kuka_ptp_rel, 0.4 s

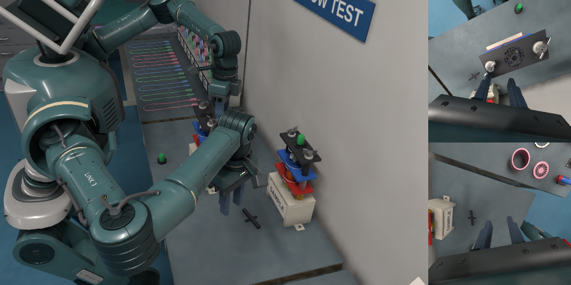R joints 112 75 -103 120 -81 95 -76, 369 -329 196, 0 0 -100, -87 -50 0, 32. L joints 117 5 -103 83 -61 84 38, 431 -42 250, -1 1 -100, 57 82 0, 35. Torso joints 328. Base. Camera 159 -887 790, 23 78 -58, 96 -27 3

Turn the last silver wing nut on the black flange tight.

L: PTP_REL {A1 2.22, A2 1.50, A3 0.12, A4 7.18, A5 0.98, A6 -2.08, A7 10.46}
L: GRIP(35.8)
